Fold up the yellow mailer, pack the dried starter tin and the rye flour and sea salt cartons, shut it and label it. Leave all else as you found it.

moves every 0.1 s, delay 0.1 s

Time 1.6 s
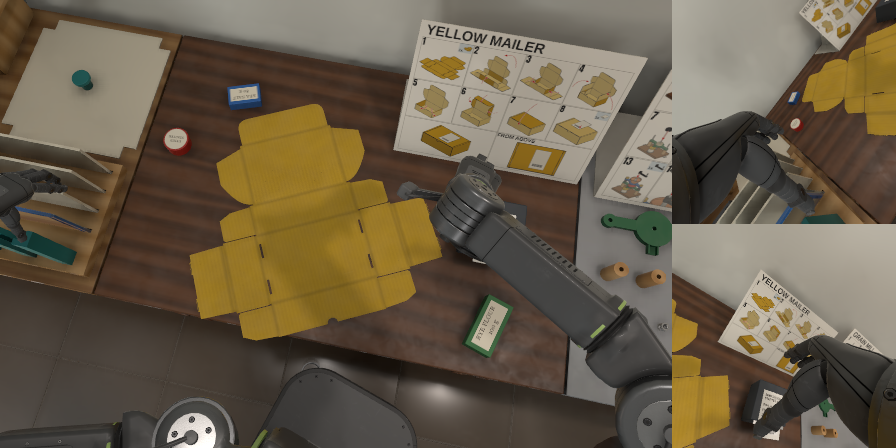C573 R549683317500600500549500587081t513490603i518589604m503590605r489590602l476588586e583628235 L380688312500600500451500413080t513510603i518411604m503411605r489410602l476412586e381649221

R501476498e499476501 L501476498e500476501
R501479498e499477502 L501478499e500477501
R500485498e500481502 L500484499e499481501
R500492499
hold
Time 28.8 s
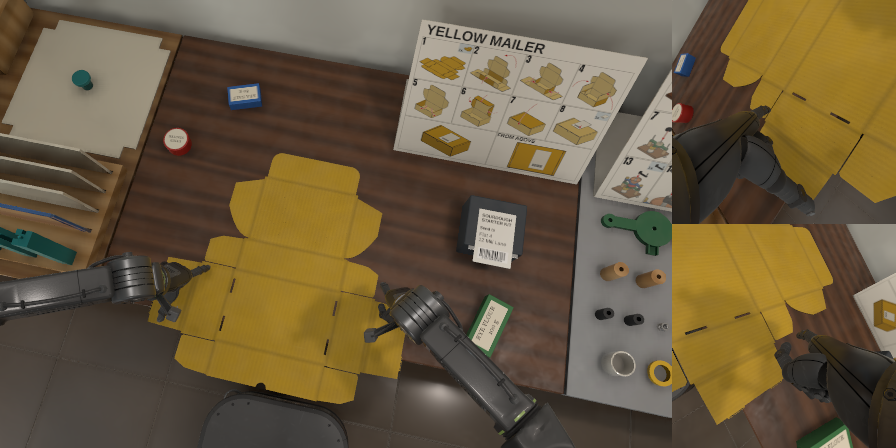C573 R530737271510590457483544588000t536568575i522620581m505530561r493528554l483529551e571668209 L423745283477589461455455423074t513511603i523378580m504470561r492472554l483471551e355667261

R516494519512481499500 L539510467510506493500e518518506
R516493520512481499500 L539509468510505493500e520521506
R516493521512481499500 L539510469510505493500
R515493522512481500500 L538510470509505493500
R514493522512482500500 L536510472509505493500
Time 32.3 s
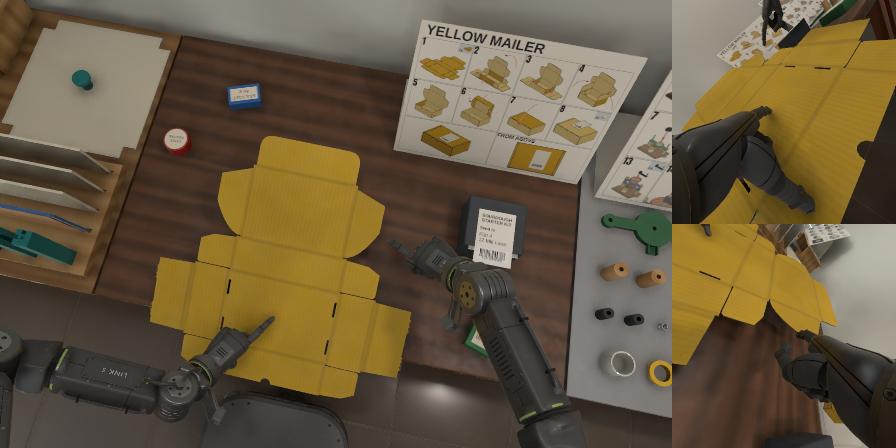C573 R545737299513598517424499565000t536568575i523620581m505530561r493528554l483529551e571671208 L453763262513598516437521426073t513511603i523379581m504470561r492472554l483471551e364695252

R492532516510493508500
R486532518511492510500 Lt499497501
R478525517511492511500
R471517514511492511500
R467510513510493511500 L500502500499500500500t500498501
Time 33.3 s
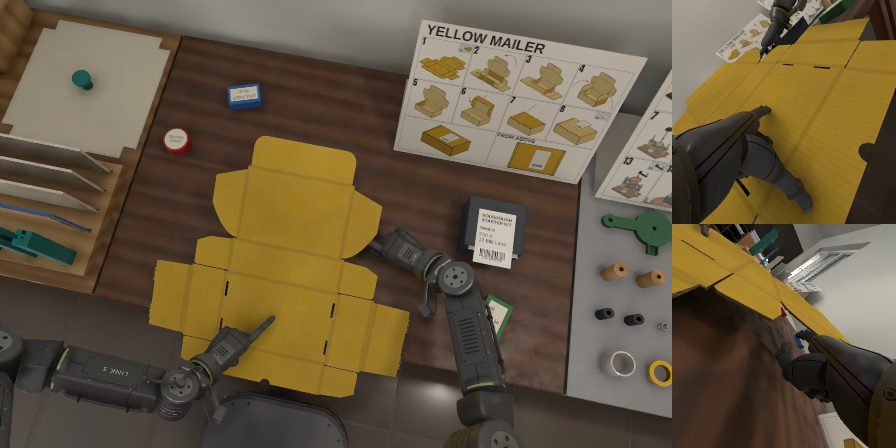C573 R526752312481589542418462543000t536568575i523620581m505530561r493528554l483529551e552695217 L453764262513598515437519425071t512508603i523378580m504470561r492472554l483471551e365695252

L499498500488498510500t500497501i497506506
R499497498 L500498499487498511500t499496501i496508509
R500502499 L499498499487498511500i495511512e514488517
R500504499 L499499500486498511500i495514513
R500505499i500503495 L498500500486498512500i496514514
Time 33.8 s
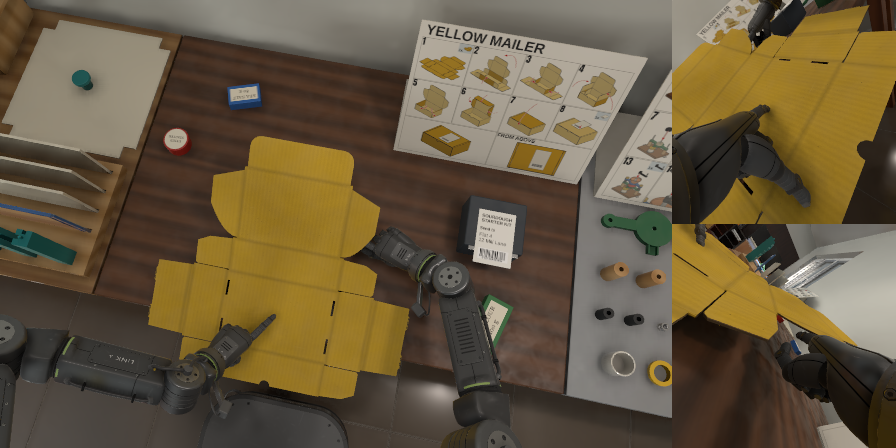C573 R523751312479588543419460541000t536568575i522621582m505530561r493528554l483529551e552695217 L453762261502600502437502422067t512503604i523377578m504470561r492472554l483471551e368691257

R499505498i501505493 L498500500485498512500t499499500
R499505497 L497501499484499513500i497513513
R499504496501499500500i501503494 L497502499484499513500i498512513
R499501496i502502495 L497503499486499512500i498512513
R499497497502498499500i502501497 L497505499489499510500i499513513
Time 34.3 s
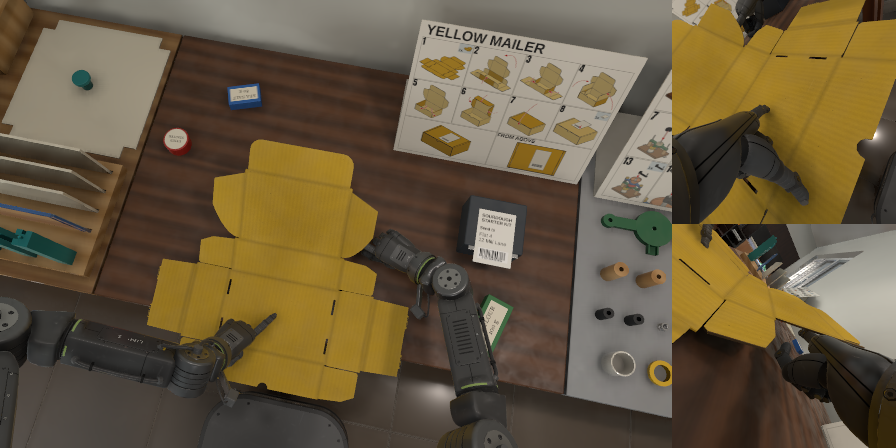C573 R523753311478588543418459541000t536568575i523624577m505530561r493528554l483529551e551696217 L453759261489598485439482423065t511502604i522377577m504470561r492472554l483471551e372686262

R499495498i501498503 L497506499
Ri499494508 Li500514515
Ri498495507 L496507498494500505500
Ri497495507
Ri497495506
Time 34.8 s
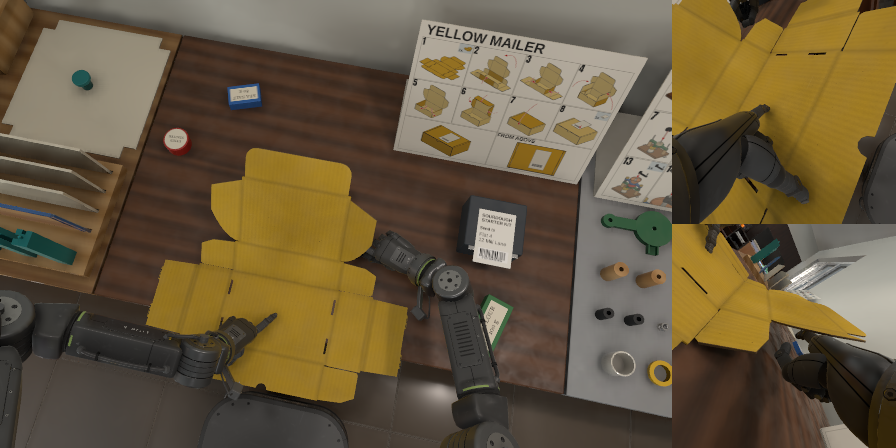C573 R523753311479587544417460539000t536568575i523618583m505530561r493528554l483529551e552696216 L452759261485597479440475424064t511500606i523376577m504470561r492472554l483471551e374685264

Ri498498502 Li498514514
Ri501503496
R499498499501499500500i504508491 Li497514515
R498494497504496498500i506509489 L497508497i497514514
R496488494508493496500i507509488 L497509497i496514514
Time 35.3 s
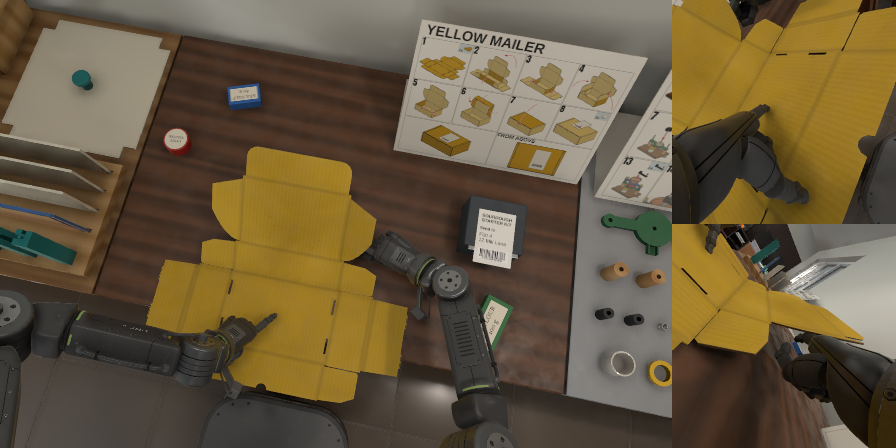C573 R523753311478587544417459539000t536568575i521618585m505530561r493528554l483529551e552696216 L452759261485597479440474424065t511501604i523376577m504470561r492472554l483471551e374685264

R494484490511490494500i506507489 Li496514514
R492481486513487492500i504504493
R491481481513485491500i501501497
R493481477512484490500i498501498 Li499514514
R493483472509485489500i496502496e521487482
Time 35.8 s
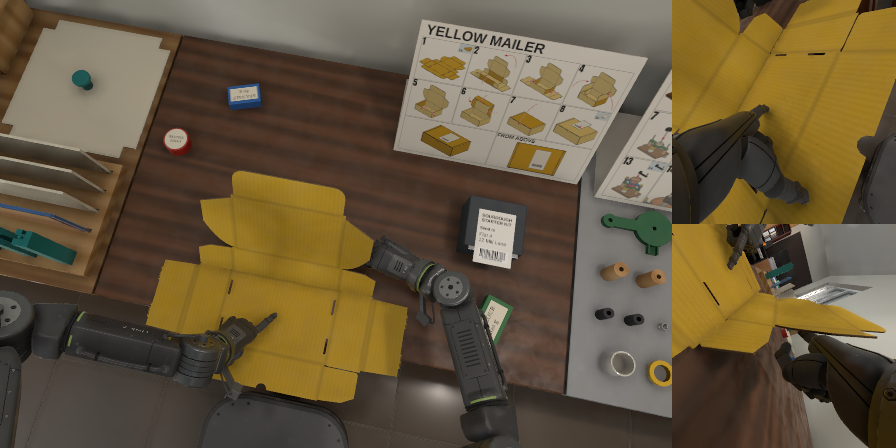C573 R521746306479581554409463520000t536568575i525625576m505530561r493528554l483529551e557695211 L453759261485597479440475424065t511501604i522376577m504470561r492472554l483471551e374685264

R493484469506486487500i496503494e523482482 Li500514514e508499504
R492485465503489485500i498504492e525475481 Li500513514
R492488462500493483500i501504492 Li500512513
R493492461497498482500i506504492 Li500511513
R493497462496501483500i510503493 Li500511513
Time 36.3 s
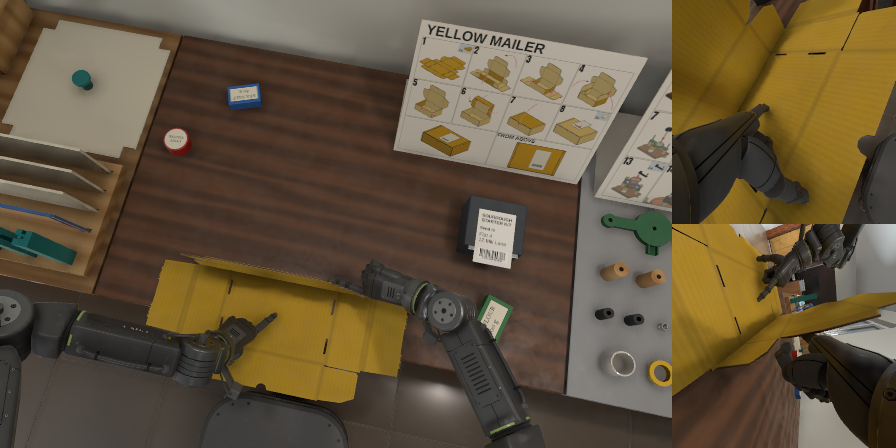C573 R518739293486580558402483500000t536568575i519625575m505530561r493528554l483529551e567686202 L452759261485597479440475424066t511501604i523376576m504470561r492472554l483471551e374685264

R494500465496503485500i513502494 Li499511513
R495503472497504489500i513501495 Li499513515
R499502492499501498500i509500497 Li498513515
R502501512501498506500i505500499
R505501531503495513500i502500499 Li497513515
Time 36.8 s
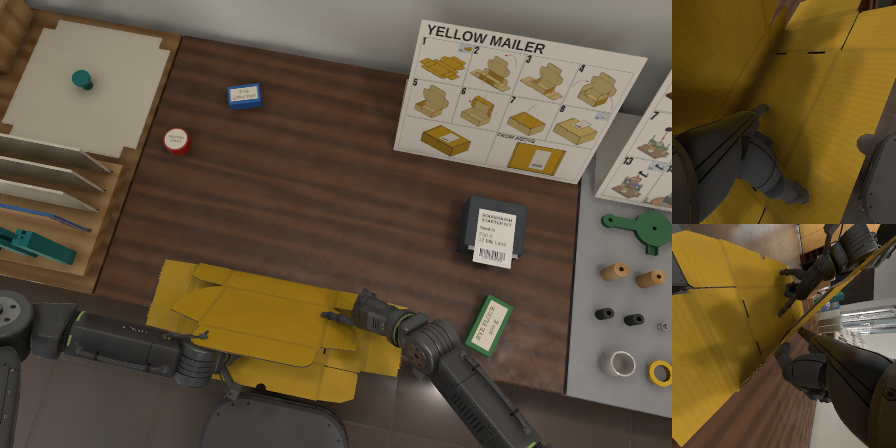C573 R516739280505584554400502505000t536568575i527626574m505530561r493528554l483529551e573678197 L452759261485597479440474424066t511501604i524375575m504470561r492472554l483471551e374685264

R508502541504495518500i495500501
R510506544504499520500i488499502 Li497513515
R511511540502504520500i486499501
R512515534500509517500i487497503 L497508498i499513515
R514518527497512513500i494494506e481518516
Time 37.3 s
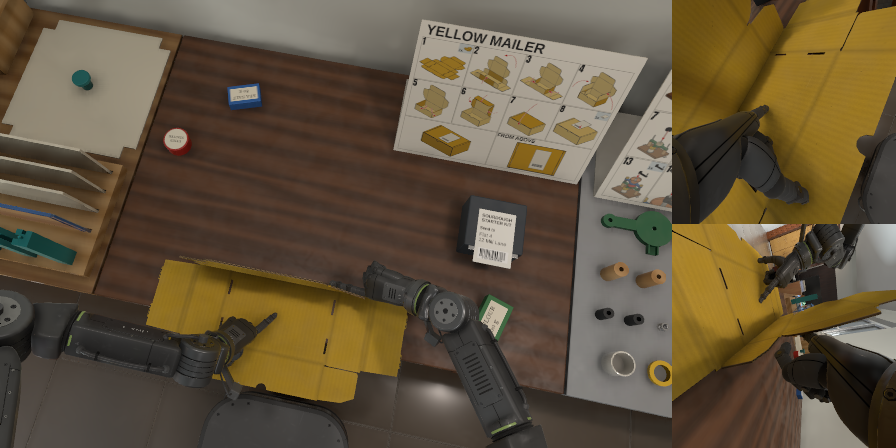C573 R519741296482580557403477501000t536568575i518624576m505530561r493528554l483529551e565688204 L452759261485597479440475424066t511501604i522375576m504470561r492472554l483471551e374685264

R522517517494514507500i504493508e491507509 Li500513514
R531514508491515502500i514495506e501497503 Li500512514
R539509498489515497500i514496504
R543505492487514493500i510501499
R540504489485511490500i501503497 Li500512514
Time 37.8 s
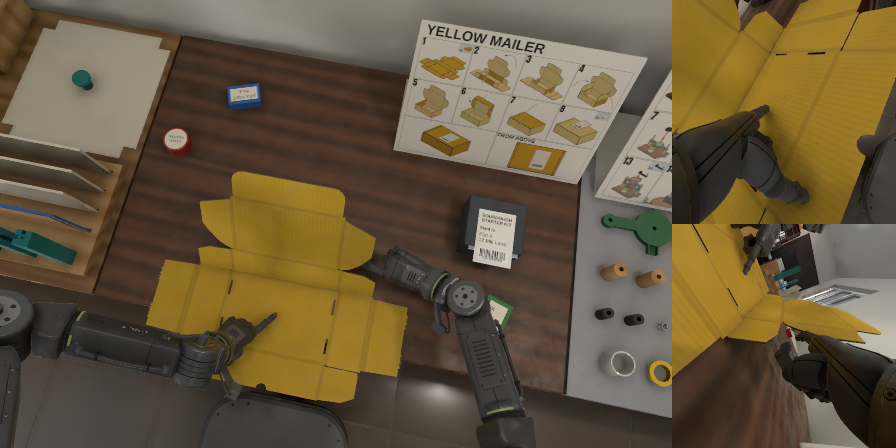C573 R530748302484583553408468523000t536568575i523617585m505530561r493528554l483529551e561691208 L452759261485597479440475424066t511501604i523375576m504470561r492472554l483471551e374685264

R532504488483508489500i497504496 Li500511513
R522505489482505489500i496502498 Li500510512
R515505490482503488500 Li500509511
R510504492483501489500 Li500507509
R507503494486500491500 Li500506508
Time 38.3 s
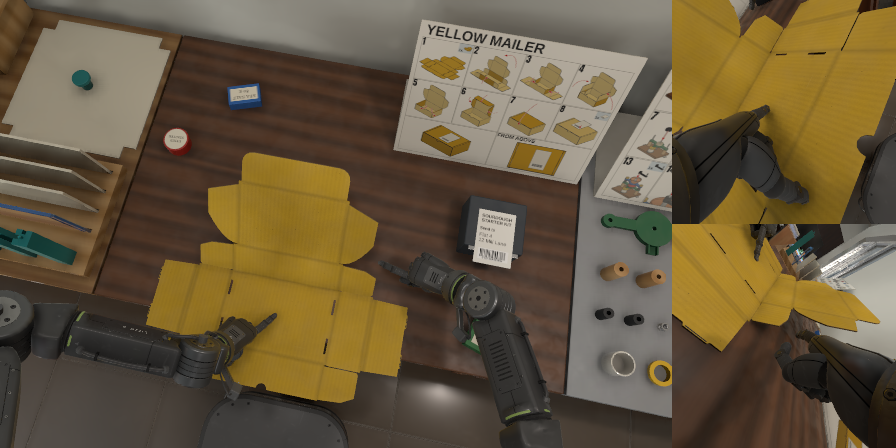C573 R544750296503595531408490539000t536568575i523620581m505530561r493528554l483529551e566683208 L452759261485597479440475424066t511501604i523376576m504470561r492472554l483471551e374685264

R504502496491500494500 Li500505507
Li500504506
hold
Li499506509
Li499508511
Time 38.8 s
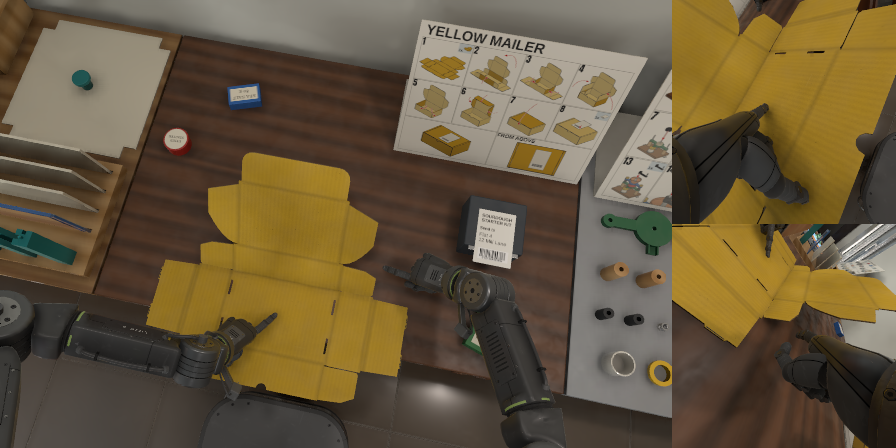C573 R546751294512598519408503540000t536568575i523620581m505530561r493528554l483529551e566680211 L452759260485597479440474424067t511501604i523374573m504470561r492472554l483471551e374685264

Li498510513
Li498512515
R499501501
Li499513515
R499501501 Li499513515
R499500501
Li500513515
hold
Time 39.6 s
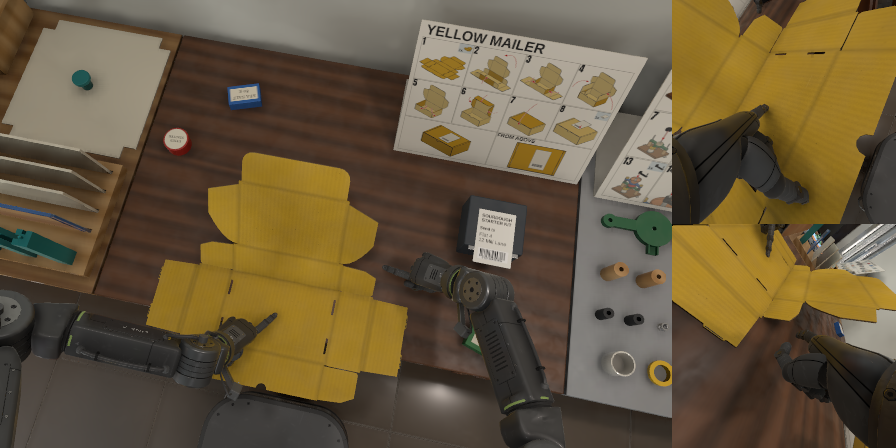C573 R546751295512598519408503540000t536568575i523620581m505530561r493528554l483529551e566680212 L452759261485597479440474424066t511501604i523375575m504470561r492472554l483471551e374685264

Li500513515
R499504497499499500500
R497510492497496499500
R491514490496496500500e497502503
R483513493498498502500
R478509496500500503500
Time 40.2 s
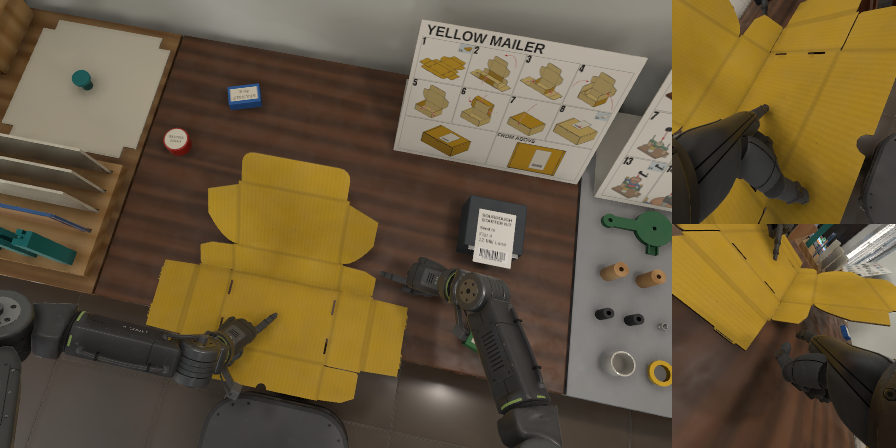C573 R544755292511598516407505536000t536568575i523620581m505530561r493528554l483529551e565681212 L452759261485597479440474424066t511501604i523375575m504470561r492472554l483471551e374685264

R475505496501502504500
R478499493501502504500 Li499513515
R482494486i500501499
R484489481 Li498513515
R481486479500500499500
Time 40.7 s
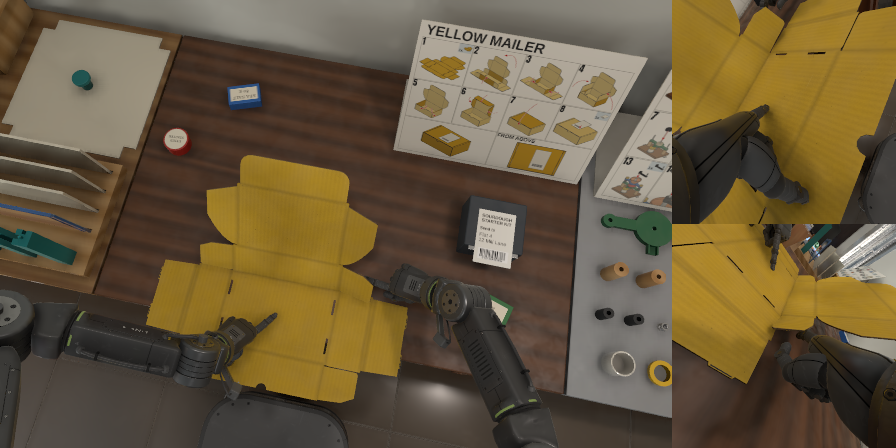C573 R535755289507598517408500538000t536568575i522620581m505530561r493528554l483529551e566681210 L452759261485597479440475424066t511501604i523375576m504470561r492472554l483471551e374685264

R476485480499500497500i501501499
R471486482497500495500i502501500
R467489486496499493500i502500500 Li499513515
R463491491496499492500i503500500e496493515 Li500513515
R462494498497499492500i504501498e491496522
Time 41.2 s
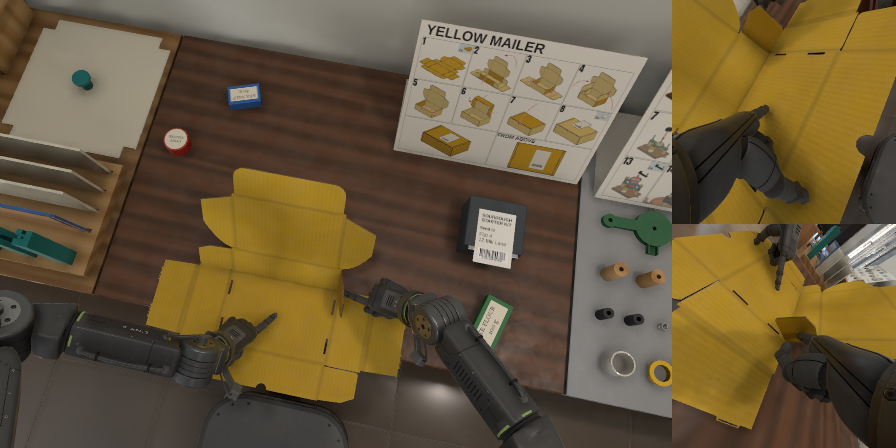C573 R523750281514598514408507538000t536568575i522619583m505530561r493528554l483529551e570676207 L452759261485597479440475424066t511501604i522375576m504470561r492472554l483471551e374685264

R463497506497500493500i504505493 Li501512514
R478498503497503496500i502505493 Li501510512
R502498490497507499500i499505493 Li501509511
R522497474499512503500i496505492 Li500508510
R531498461501516506500i494505492 Li499507509
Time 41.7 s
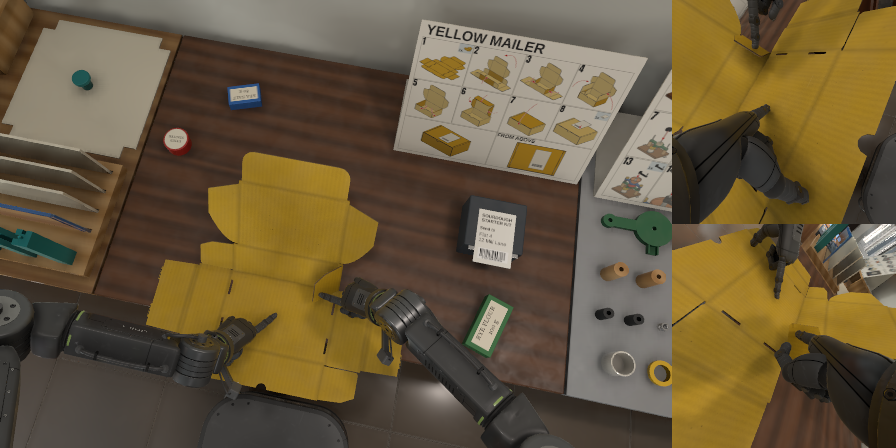C573 R515748279521597509411515542000t536568575i525621580m505530561r493528554l483529551e567675213 L452759261486597479440475424066t511501604i524375576m504470561r492472554l483471551e374685264

R527501454504519508500i493505492 Li498506509
R519503451505520509500i499502496 Li498505508
R508506448505519510500i503499501 L498506499493500507500i498505507
R496509444505518510500i504498503 L498502500489499510500i498507510
R486513441505517510500 L500497502485499513500i499508511
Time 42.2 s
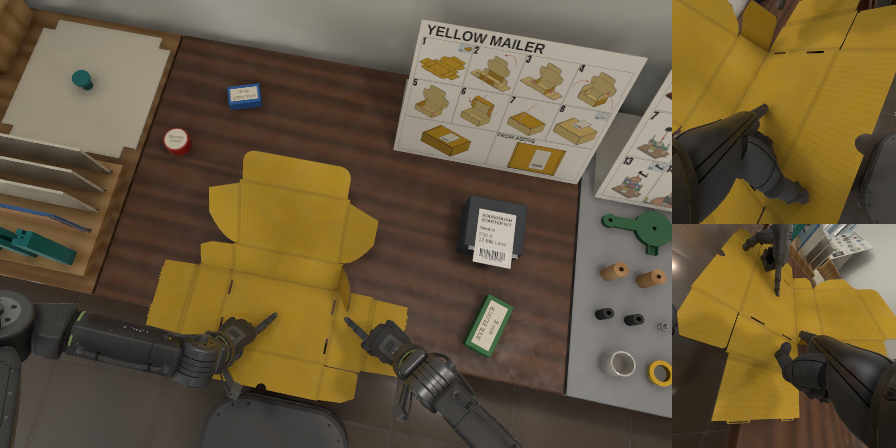C573 R523749259511599511425501566000t536568575i521623579m505530561r493528554l483529551e576671190 L452759260484596478441472424067t511502604i522374574m504470561r492472554l483471551e374685264

R477516441504515509500i501500500 L501494503480499516500i499510513
R472517442503513509500 L502492504478499518500i499512515e532482518
R469517443503513509500 L503492505476499519500i499513515e539477520
R469518444503513509500 L503493505477499519500i500513515e542475519
R468518444503514509500 L503496505478499518500i500513515e540478515
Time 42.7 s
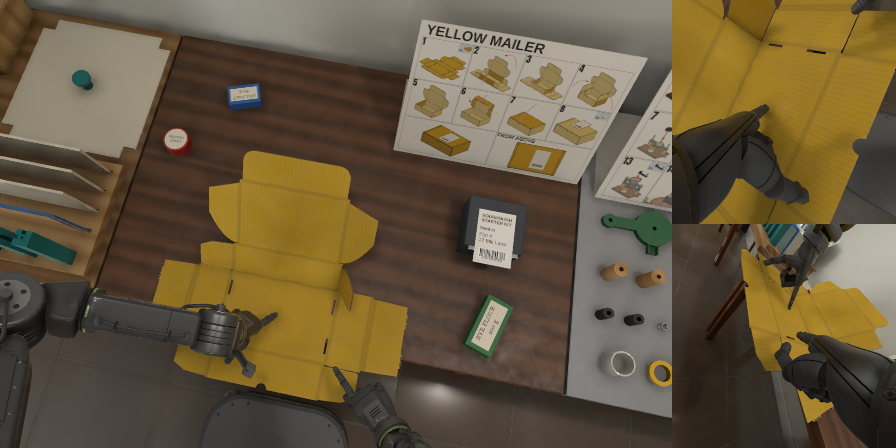C573 R512756233501599515443488581000t536568575i522621581m505530561r493528555l483529551e576674171 L453752261469585457448447433066t511502604i523375576m504470561r492472554l483471551e382678270

R464520450504513509500 L501500503482499515500i500514515e534486510
R457524460504513508500i500500499e476539473 L499504502486499512500i501514515
R452528477505511506500e468550479 Li502513514
R450531494504509504500
R453529505504507503500i501502497 Li502511512
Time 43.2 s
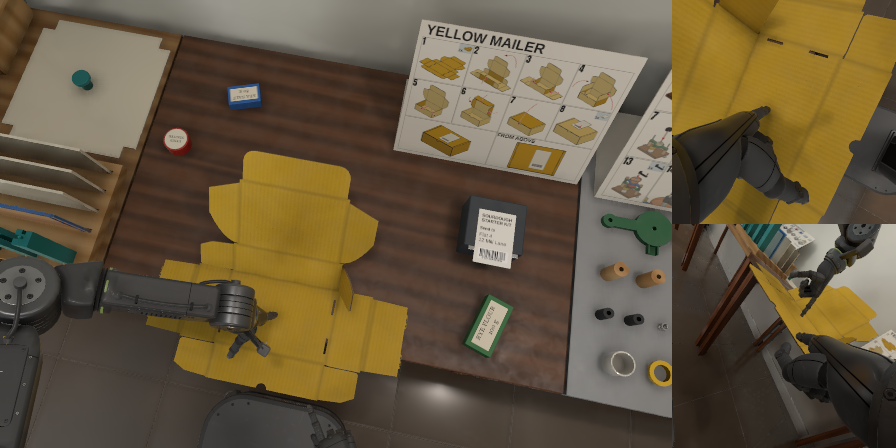C573 R494766215493597523461476589000t536568575i522620583m505530561r493528555l483529551e567688159 L455749263462575447455434440065t511502604i523377579m504470561r492472554l483471551e391670275

R460525509503505502500 Li502508509
R472517507502503501500 Li502505506
R485509504 L496510496i501502503
Li501500500
Li500499498
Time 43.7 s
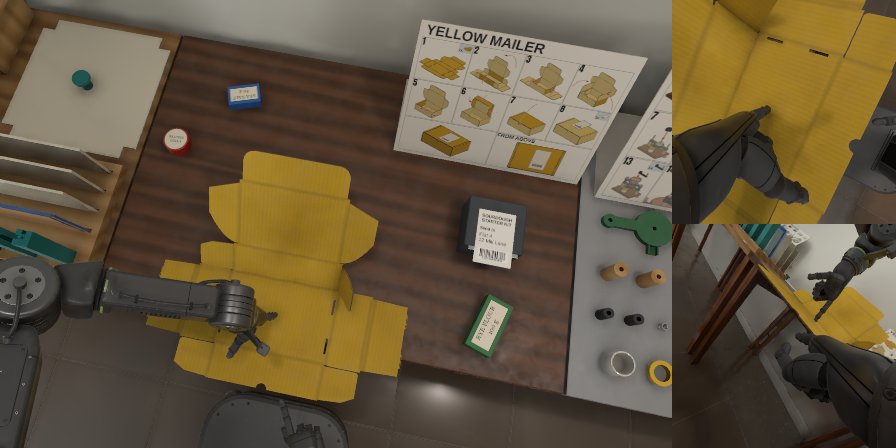C573 R481774217492596527467472590000t536568575i523620583m505530561r493528555l483529551e553705156 L454749263462575446455434440065t511502604i524376577m504470561r492472554l483471551e392670275

Li500498497
Li500498496
Li500497495
hold
R502501503 Li501498497
Li501500499
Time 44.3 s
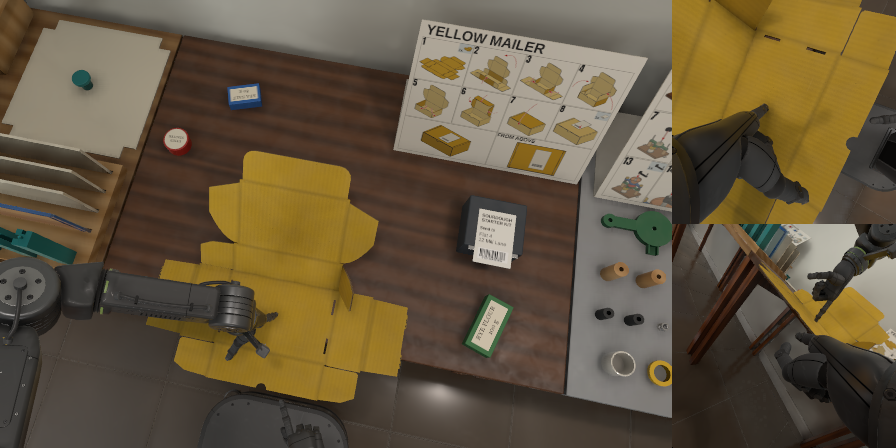C573 R481774217492596527467472590000t536568575i523620583m505530561r493528555l483529551e553705156 L454749262461574446455433441067t511502604i523374573m504470561r492472554l483471551e392670275

R502501503i500502497 Li501501502
Li502505507
Li501512515
Li502513516
R501500503 Li502513515
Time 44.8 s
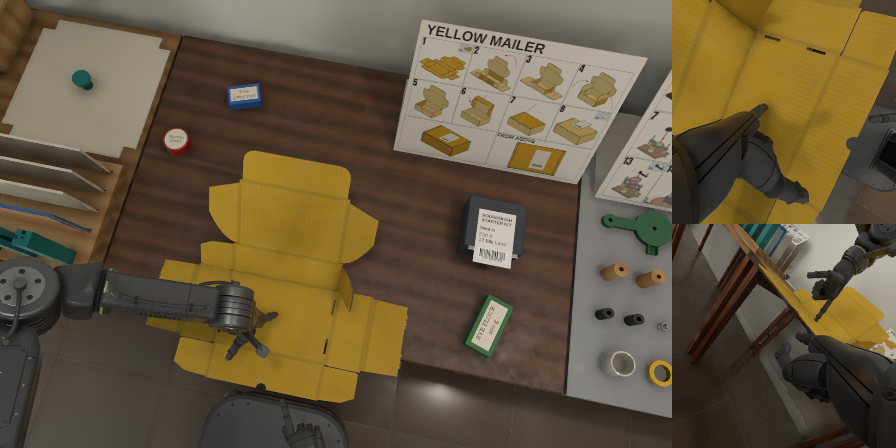C573 R481775218492596527467472590000t536568575i522620583m505530561r493528555l483529551e553705156 L454749262461575446455433440066t511502604i523374574m504470561r492472554l483471551e392670275

R502500510 L497508498i502514515
R504499519 L496506498e511500501
R506498525 L496506497i501514514e510500501
R507494525 Li500514514e510501501
R505487517499498500500 Li498514514
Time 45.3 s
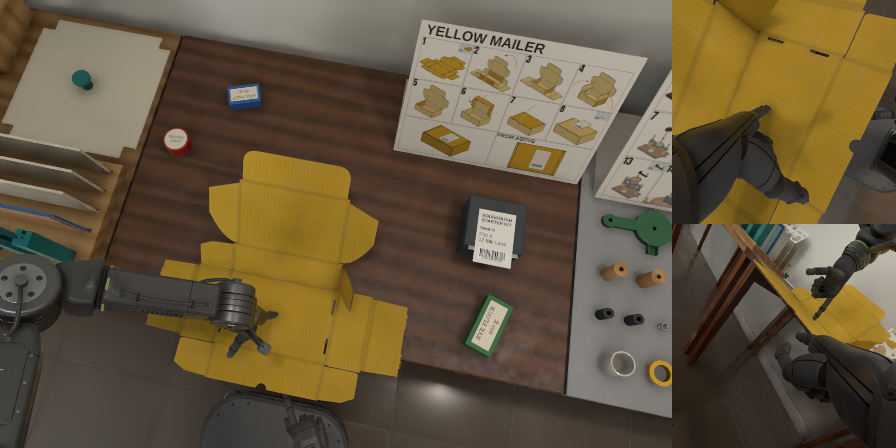C573 R482774223492596527467472590000t536568575i522620583m505530561r493528555l483529551e553705159 L455748263461574446456433440065t511502604i524377578m504470561r492472554l483471551e392668275

R504480508497497499500 Li497514514
R505471505494494497500i500505493 Li497514514
R506465507490492495500 Li497514514
R508461512487490493500i497506493 Li497514514
R509461517485490492500i496505492e521479542
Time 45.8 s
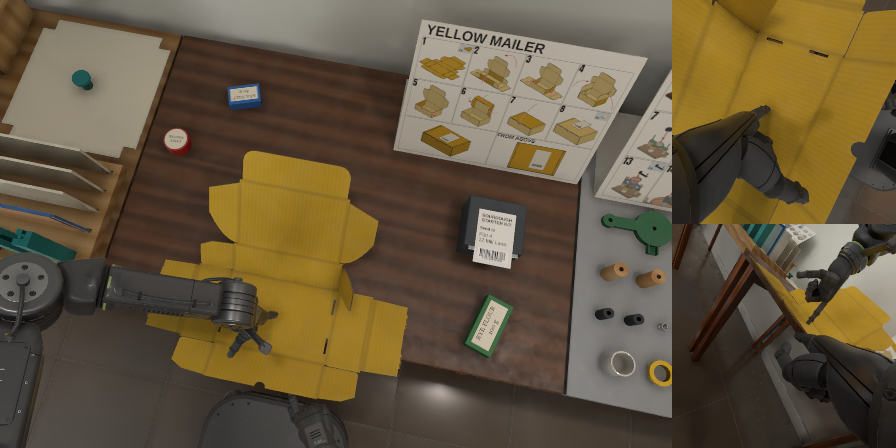C573 R485766228494598520461479590000t536568575i524619583m505530561r493528555l483529551e560701166 L455748263461574445456433441065t511502604i523377578m504470561r492472554l483471551e393668275

R508464523486492492500i495505492e515483544
R507468528488495493500i495505492
R506477530492497496500i495508489
R505485529496499498500i495510487 Li498514514
R504492523i492511487 Lt503501500i501514514
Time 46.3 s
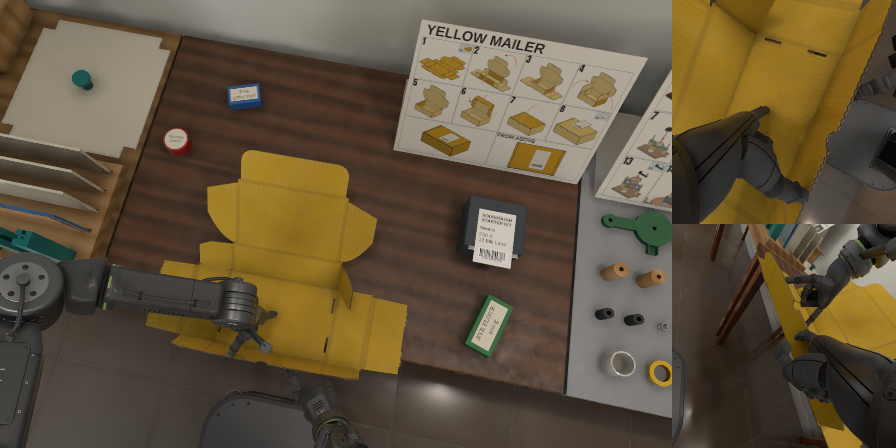C573 R489752236504600500449502586000t536568575i524615585m505530561r493528555l483529551e566695183 L455748264461574445456433441064t510501604i520377578m504470561r492472554l483471551e393668275

Ri488512486 Lt505502500i508514515
Ri487513484 Lt507503500i512514515
Lt507503500
Ri487513483 Lt507503500i513510511
Ri488513483 Lt506498502i513508509
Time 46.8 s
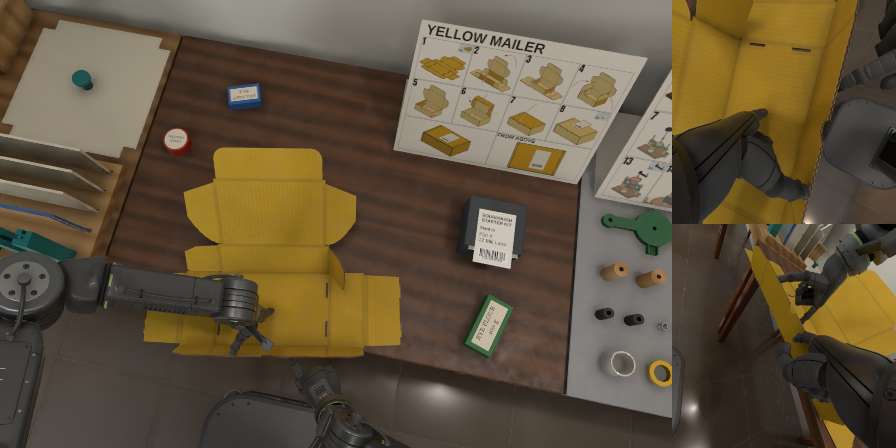C573 R491751241505600498448504585000t536568575i522614588m505530561r493528555l483529551e566694186 L455748264460573445458432440063t514499605i516377578m504470561r492472554l483471551e393668275

Lt501481501i513507507
Ri492512484 Lt494480501i514505506
Ri496513484 Lt489480499i514505505
R499496504i499513484 Li513507507
Ri502513485 Li513509508
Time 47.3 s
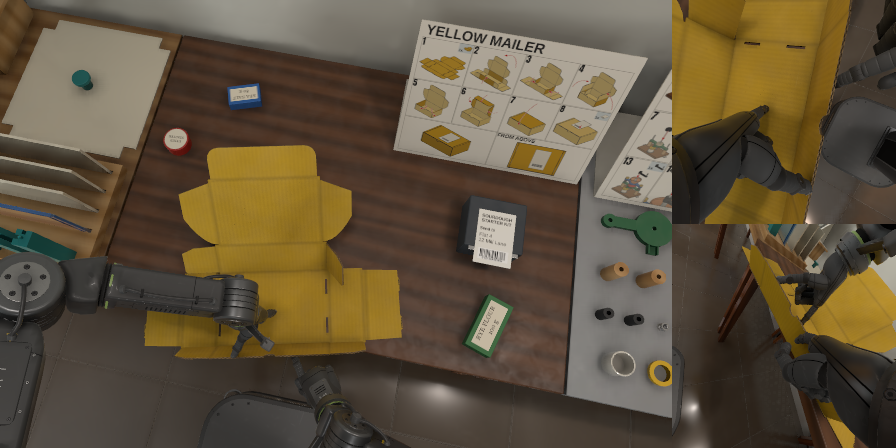C573 R491751241505600498448505586000t536568575i518614587m505530561r493528555l483529551e566694187 L455748264460572443459431441060t516496606i522375576m504470561r492472554l483471551e393668275

Ri505512485 Li512511511
Ri506512484
Ri506511485
Ri502508490
Ri496506493
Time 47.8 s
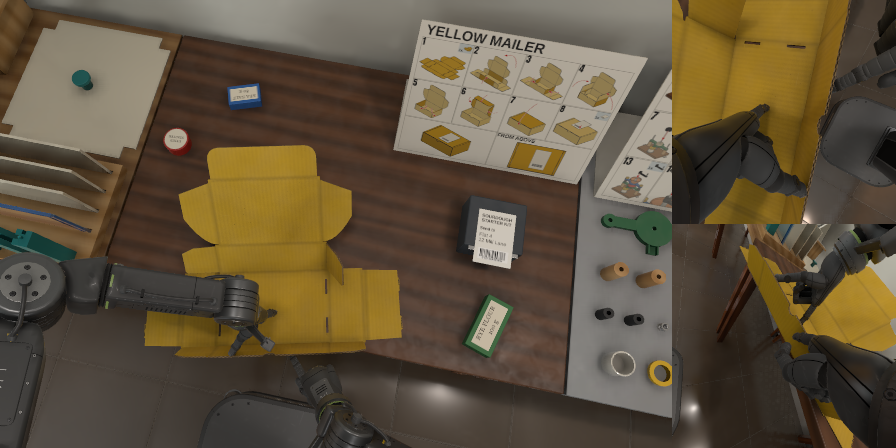C573 R491750241505600498449504586000t536568575i526617586m505530561r493528555l483529551e566694187 L455748264460572443459431440060t510496606i524375576m504470561r492472554l483471551e394668275

Ri491506492
Ri487506492
Ri487506492
Ri487508489
R502502502i487510486
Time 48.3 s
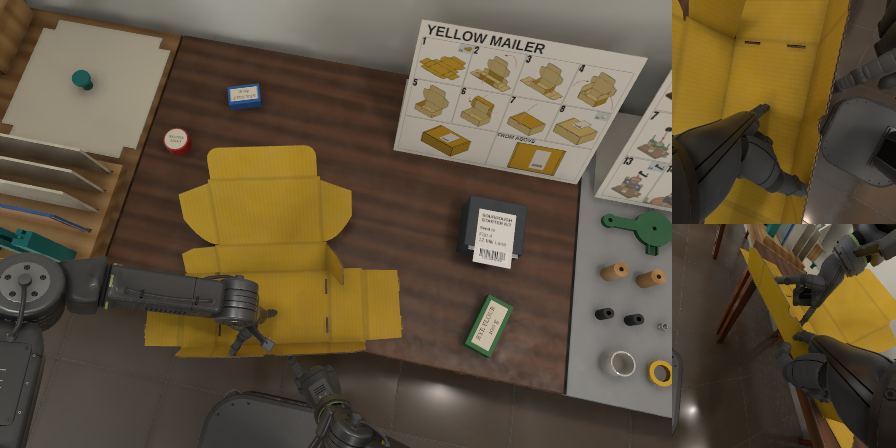C573 R490750241505600499449504586000t536568575i524616586m505530561r493528555l483529551e566694187 L455748264460572443459431440060t511496606i524375576m504470561r492472554l483471551e394668275

R503505500i487512483
R505507499 L497506496493503504500e511500501
R505507499i487509486 L499503497489503506500e517496502
R504505500i488506490 L500501499487503508500e524492503
Ri491502496 L501500499486503508500i496506508e524494502
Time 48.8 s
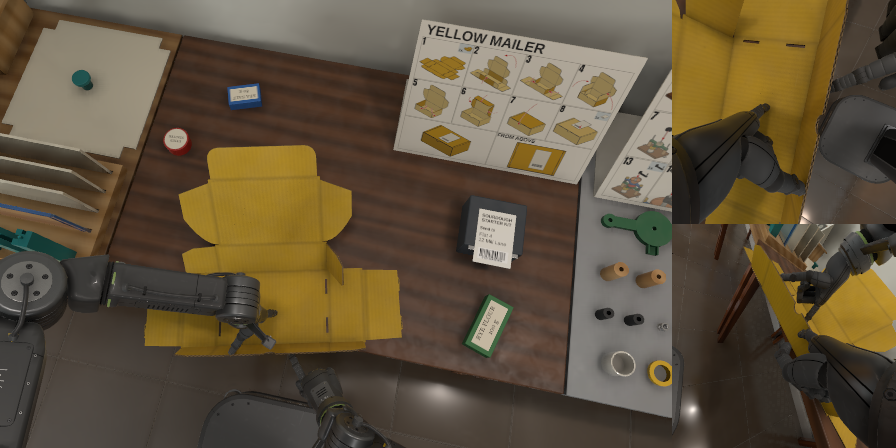C573 R491752240505600499448503585000t536568575i520623578m505530561r493528555l483529551e566694185 L455747264458569441461428443057t509492606i525375575m504470561r492472554l483471551e396666276

Ri498497504 L500501498489503507500t500488499i494510512
Ri505495508 L499503497i492513515
Ri511495508
Ri513493507 Lt500499500i497513514
Ri513496503 Li500513514
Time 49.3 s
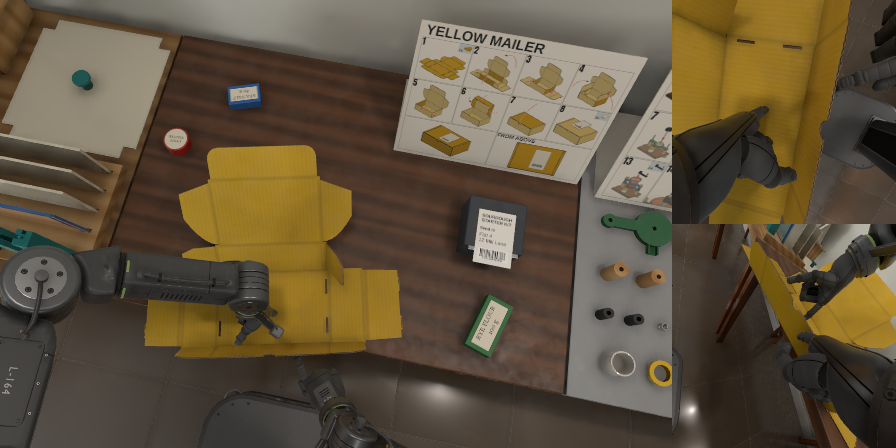C573 R492753240504600499449503586000t536568575i522619584m505530561r493528555l483529551e567693184 L456745265454563437463422450042t507478605i520376577m504470561r492472554l483471551e401663277

Ri507501497 Li503511513
R499499499500500500500i498509490 L499500499500500500500i505512512
R499499499i487507493 Li506511511
Ri487507493 L499500499i507507506
Ri487506492 Li504501499
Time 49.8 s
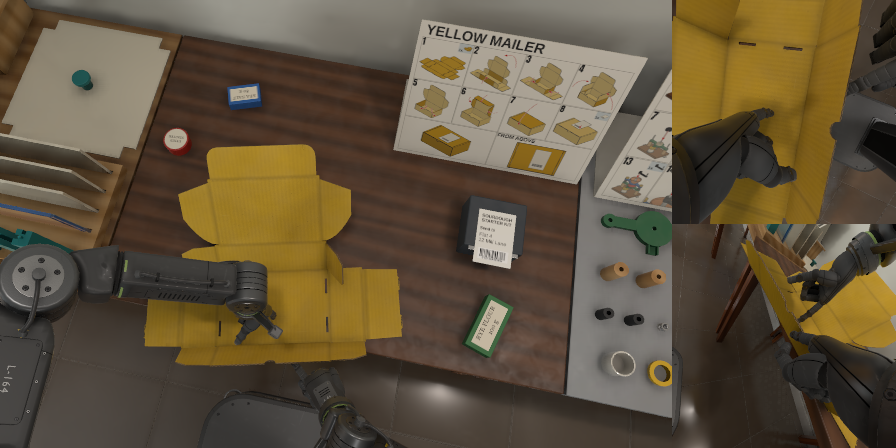C573 R492753240504600499449503586000t536568575i529617585m505530561r493528555l483529551e567693184 L456745265455565438461424448037t507478605i524385587m504470561r492472554l483471551e400662277

Ri486505492 Li500494493
Li495490489
Ri495505492 Li490491489
Ri507505493 Li487495493
Ri515505494 L498501498499500501500i489500499
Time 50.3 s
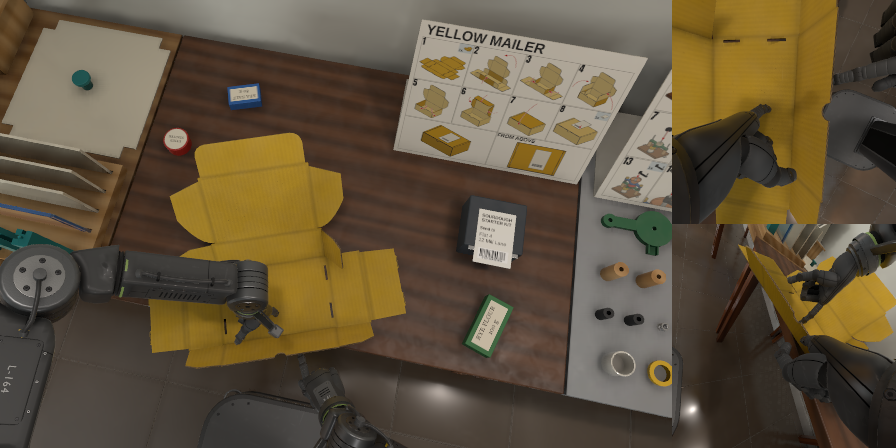C573 R492753240504600499449503586000t536568575i511620581m505530561r493528555l483529551e567693184 L456745265455563437462423449041t507478605i522376577m504470561r492472554l483471551e400663277

Ri515505493 L497503496496500503500i495505507
R500499498i515504493 L496506494494500505500i505505508e510505499
Ri513503492 L496507494494500505500i513506509e510504499
R499500499500501500500i507503492 Li513510514e508504499
Ri497502497 L496507496i513513516
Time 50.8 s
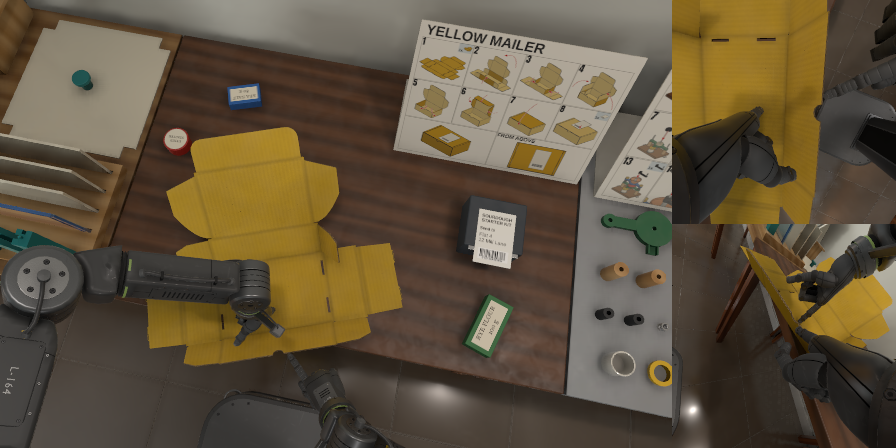C573 R492753239504600499449503586000t536568575i532624576m505530561r493528555l483529551e567693184 L456745264453561436464420451043t507477605i513373571m504470561r492472554l483471551e402662277

Ri490500502 Li513513516
Ri490498504 Li513513516
Ri493498504 Li512514516
R500499499i497498502 Li512514516
R500499498i498500499 Li512514516
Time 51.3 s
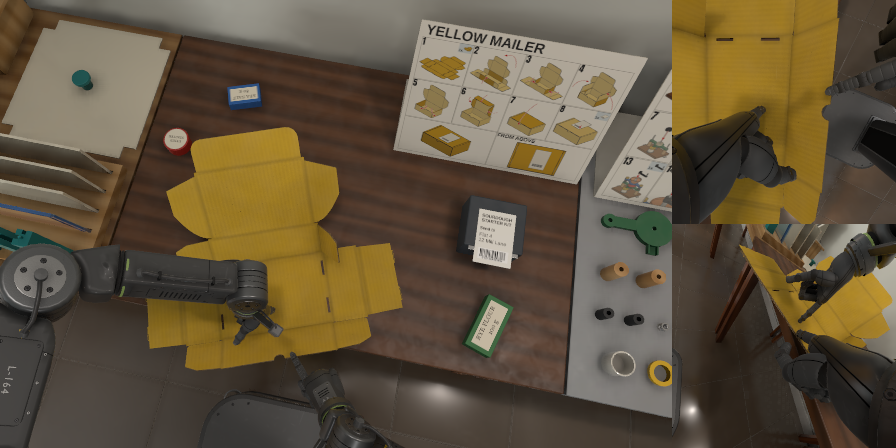C573 R492753240504600499450503587000t536568575i524622580m505530561r493528555l483529551e567693184 L455745265455562436464422449042t507477605i517374574m504470561r492472554l483471551e401662277

R500498497i499498501
hold
Ri500499502 Li512514515
Li512514516
hold
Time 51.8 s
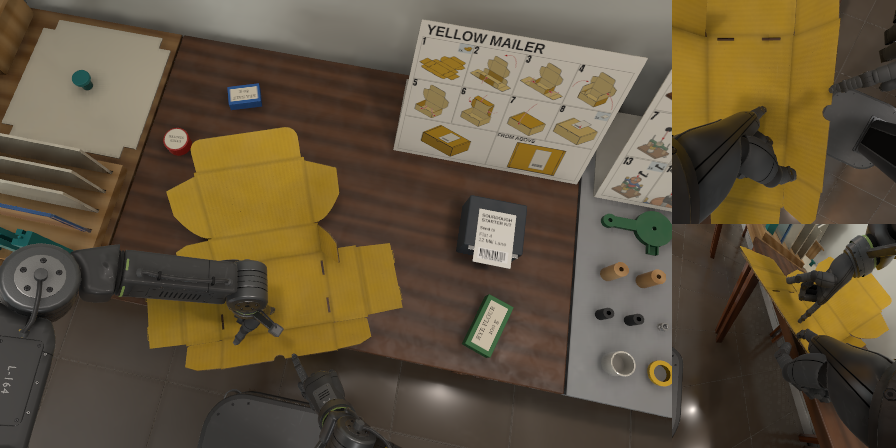C573 R492752239504600499450503587000t536568575i522620581m505530561r493528555l483529551e567693184 L455745265455562436464422449042t507477605i517374574m504470561r492472554l483471551e401662277

hold
Lt504497500i512513514
Lt502510499i513509509
Lt499523499i513507507
Lt496530499i514506505
